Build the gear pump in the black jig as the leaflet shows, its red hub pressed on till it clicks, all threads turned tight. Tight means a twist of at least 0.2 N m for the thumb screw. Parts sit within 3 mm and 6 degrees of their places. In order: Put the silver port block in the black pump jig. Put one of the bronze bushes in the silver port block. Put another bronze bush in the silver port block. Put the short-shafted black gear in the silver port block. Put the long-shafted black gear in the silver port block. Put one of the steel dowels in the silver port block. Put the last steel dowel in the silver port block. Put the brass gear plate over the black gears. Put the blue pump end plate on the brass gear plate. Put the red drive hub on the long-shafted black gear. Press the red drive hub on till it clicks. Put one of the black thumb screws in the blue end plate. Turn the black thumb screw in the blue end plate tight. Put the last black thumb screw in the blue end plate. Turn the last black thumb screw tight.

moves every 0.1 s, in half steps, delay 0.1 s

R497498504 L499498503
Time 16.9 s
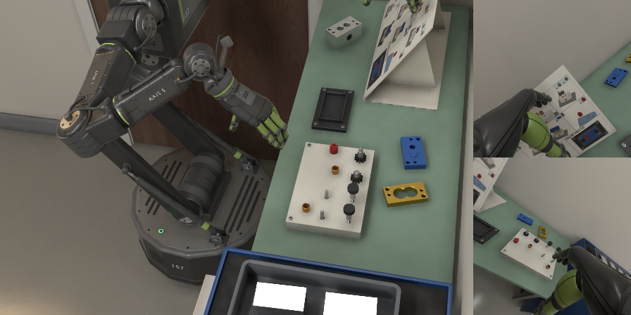C547 R489772517500600499595500468096t515488623i521606624m504606625r487607622l472604602e398752507 L574763609500600501405499532096t515512623i521394624m504394625r487393622l472396602e531755678

B499496498
B495487494
B491475489
B487464484
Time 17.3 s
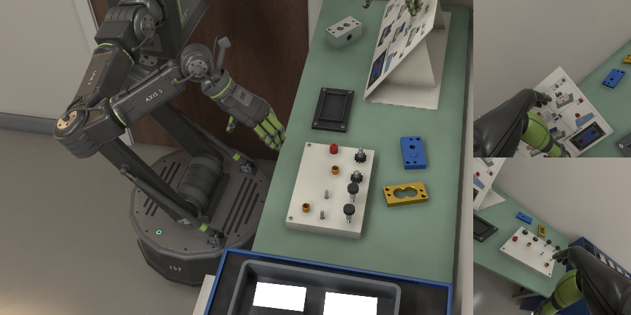C547 R485772513499600499594500466096t515488623i521606624m504606625r487607622l472604602e392753503 L571763604499600500406499534096t515512623i521394624m504394625r487393622l472396602e528755672

R490500489 B483455480
B481450477
B481449477
B482452478
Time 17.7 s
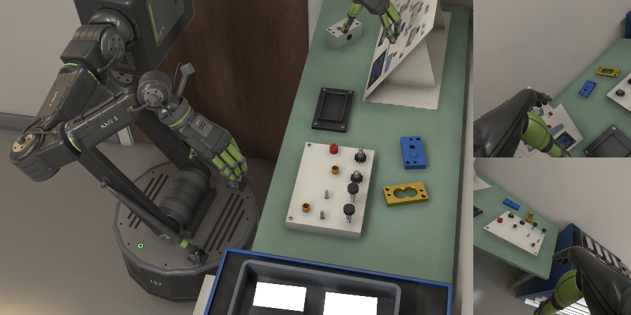C547 R461772490500600500592500460096t515488623i521606624m504606625r487607622l472604602e369752488 L552763575500600501408499540096t515512623i521394624m504394625r487393622l472396602e515755648

B484458481
B488467484
B492478490
B497490495
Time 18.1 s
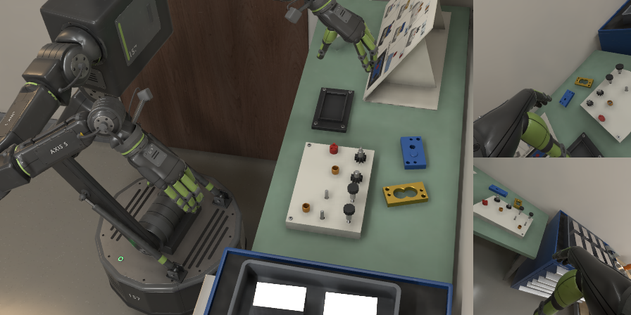C547 R443772477500600500590500455096t515488623i521606624m504606625r487607622l472604602e351751479 L539763557500600501410499544096t515512623i521394624m504394625r487393622l472396602e506756632

B505493496
B514486491
B523475485
B531465479
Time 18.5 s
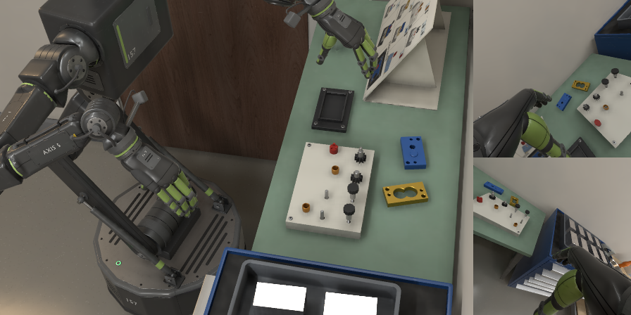C547 R443771470500600498588499453096t515488623i521606624m504606625r487607622l472604602e350752472 L541763549499600500411500546096t515512623i521394624m504394625r487393622l472396602e508755621

B537458476
B539456474
B537458475
B532464478
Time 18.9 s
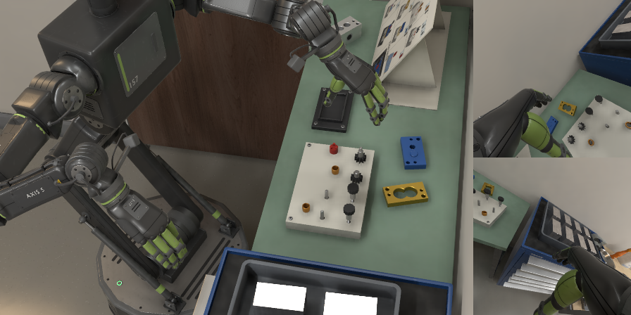C547 R437773437500600500584500446096t515488623i521606624m504606625r487607622l472604602e346752452 L541763506500600502416499554096t515512623i521394624m504394625r487393622l472396602e515755588

B525472484
B516482490
hold
hold
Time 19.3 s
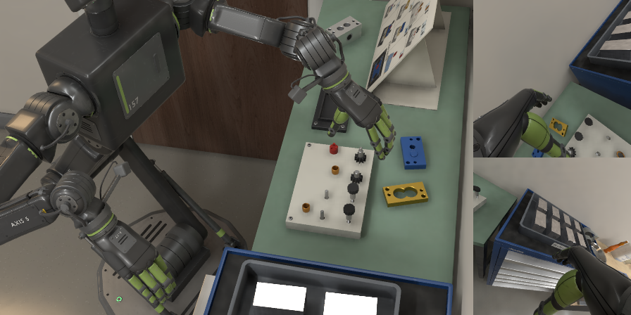C547 R435772428500600500583500444096t515488623i521606624m504606625r487607622l472604602e344752443 L541763494500600501417499556096t515512623i521394624m504394625r487393622l472396602e517756574

hold
L500498503
hold
hold
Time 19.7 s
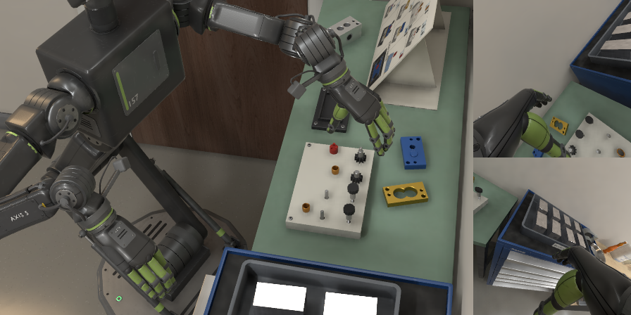C547 R435772430500600499583500444096t515488623i521606624m504606625r487607622l472604602e344752444 L541763497500600501417499556096t515512623i521394624m504394625r487393622l472396602e517755574

hold
hold
hold
hold
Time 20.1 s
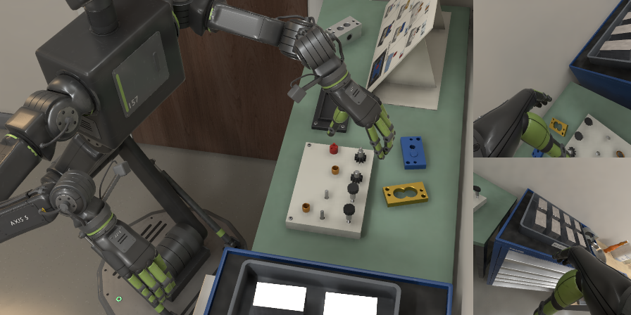C547 R435772429500600500583500444096t515488623i521606624m504606625r487607622l472604602e344752443 L541763496500600501417499556096t515512623i521394624m504394625r487393622l472396602e517755574

E503500
E521498
E552494
E585490
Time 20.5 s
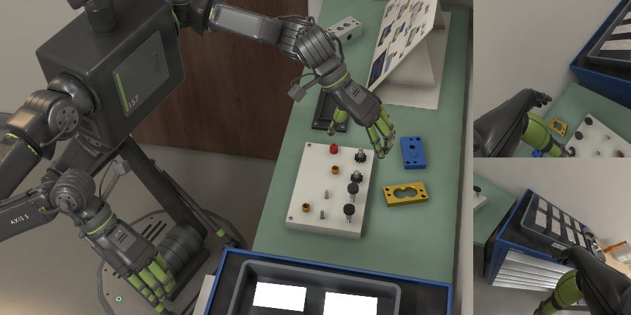C547 R435772429500600500583500444096t515488623i521606624m504606625r487607622l472604602e344752443 L541763496500600501417499556096t515512623i521394624m504394625r487393622l472396602e517755574

E609487
E615487
E603489
R499498502 E572492
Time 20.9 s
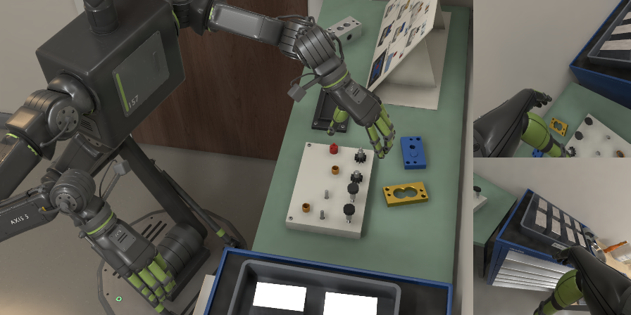C547 R435772429500600500583500444096t515488623i521606624m504606625r487607622l472604602e344752443 L541763496500600501417499556096t515512623i521394624m504394625r487393622l472396602e517755574

hold
hold
hold
hold
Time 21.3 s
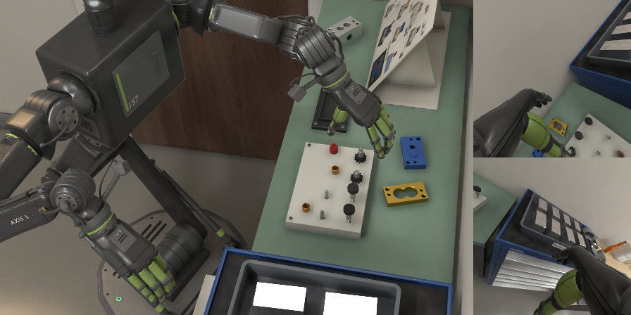C547 R435772429500600500583500444096t515488623i521606624m504606625r487607622l472604602e344752443 L541763496500600501417499556096t515512623i521394624m504394625r487393622l472396602e517755574

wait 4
Li501500500r500511501l500502501
Li502500500m501500500r500542494l502524507
Li502500500m502500500r502563467l506554496
Lr503549448l507560468
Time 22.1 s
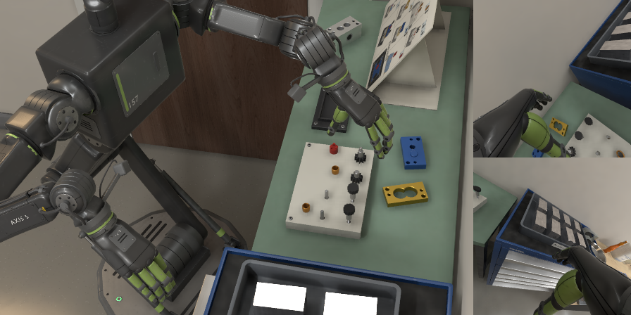C547 R435772429500600500583500444096t515488623i521606624m504606625r487607622l472604602e344752443 L541763496500600501417499556096t515512623i523395624m505394625r488439612l474425609e517755574

Lr502522458l505537455
Lr501503481l501510466
Ll500500486
Lt500499500i500501500m500501500r500499495l500499494
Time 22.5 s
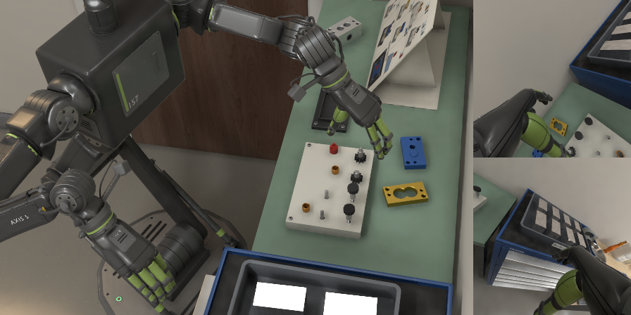C547 R435772429500600500583500444096t515488623i521606624m504606625r487607622l472604602e344752443 L541763496500600501417499556096t515512623i523394624m506394625r490461571l478462564e517755574

L501502518t500488501i500515501m500512500
L502508542500502500500
L503516570500504500500t500486501i501513500m500512500
L504522594500506500500t500494500i501504500m500510500
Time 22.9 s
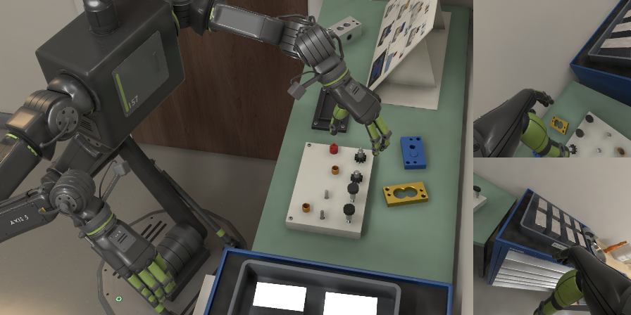C547 R435772429500600500583500444096t515488623i521606624m504606625r487607622l472604602e344752443 L541764501500600501418499557079t515501624i523409625m506405625r490460566l478461560e519759581

L507526608500508500500t500494500i500504500m500505500
L507528610500508500500t500499500i500501500m501500500
L505528608500506500500t500488500i499506500m500504500r500500499l500500499
L505526608500506502500t500498500i500501500m500501500
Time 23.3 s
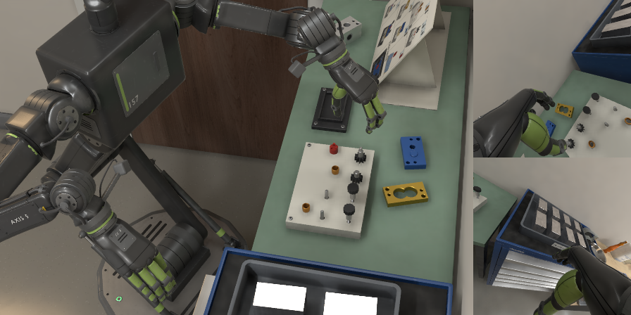C547 R435772429500600500583500444096t515488623i521606624m504606625r487607622l472604602e344752444 L543770524501600501421500561068t515495624i524413625m506411625r490460566l478461560e520768603

L505526608500508502500t500487499i500507500m500507499r500500498l501500499
L507528608500508500500t500504500i500498500m500501500r500500501l501500501e473512619
L507528608500506500500m500499500r500500501
L505526610500506500500t500507500i500496500
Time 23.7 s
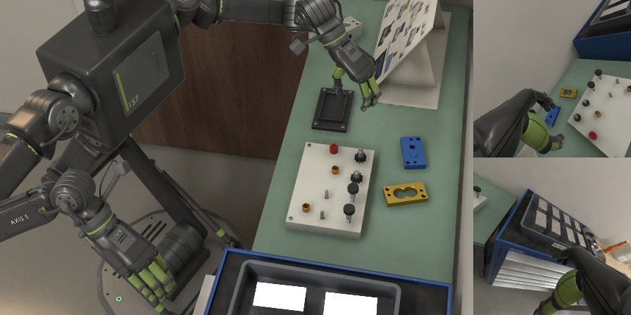C547 R435772429500600500583500444096t515488623i521606624m504606625r487607622l472604602e344752443 L544777547501600500424500565057t515488624i524416625m506415625r490460566l479461559e514771628

L505528610500506500500m500499500
L505528608500506500500
L504524592500506502500
L503516570500506502500
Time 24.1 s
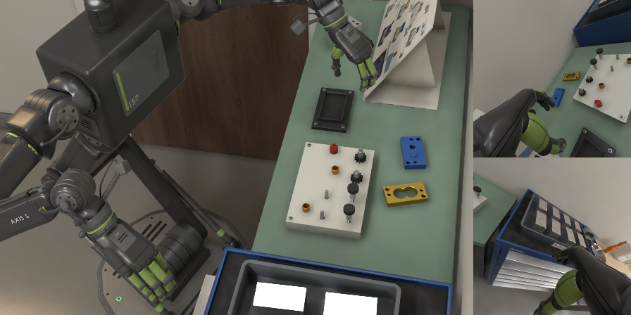C547 R435772429500600500583500444096t515488623i521606624m504606625r487607622l472604602e344752443 L546784572500600500428500569064t515493624i524414625m506414625r490460566l479461560e502764654

L503512556500504500500e451420570
L502512552502504500500e451372564
L500514554502504500500e448326544
L503516564500504500500e445338524
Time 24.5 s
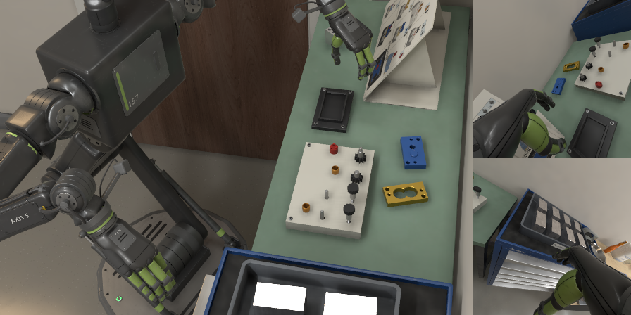C547 R435772429500600500583500444096t515488623i521606624m504606625r487607622l472604602e344752443 L546786582500600501430499571064t515493624i524414625m506414625r490460566l479461560e491738667

L505518576498504500500e445394517
L506520590498504500500e447438516
L507526602500506500500
L507528608500506500500
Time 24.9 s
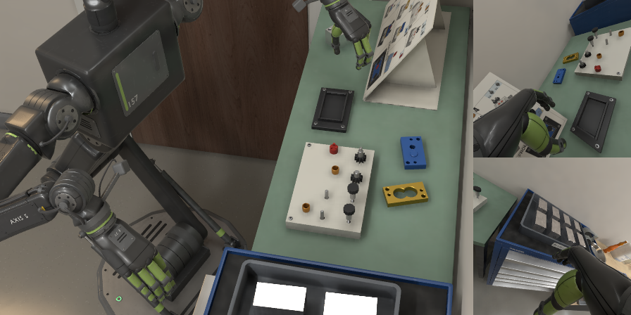C547 R435772429500600500583500444096t515488623i521606624m504606625r487607622l472604602e344752443 L547791600500600500432500574064t515493624i524414625m506414625r490460566l479461560e480721670

L507528608500506500500
L505528606500508500500
L505530606500508500500
L505528606502508500500
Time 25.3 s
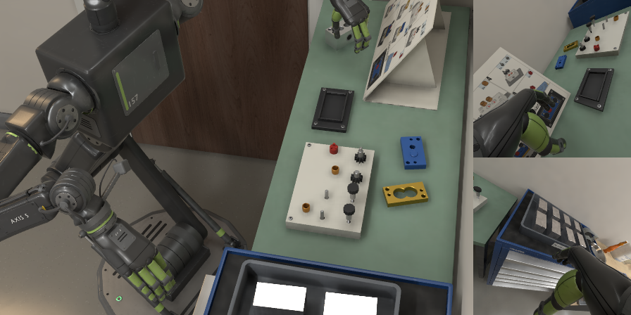C547 R435772430500600500583500444096t515488623i521606624m504606625r487607622l472604602e344752443 L549797623500600499436501577064t515493624i524414625m506414625r490460566l479461560e472723675

L505528604502508500500
L506526598502508500500
L506524590502506500500
L503518568500504500500
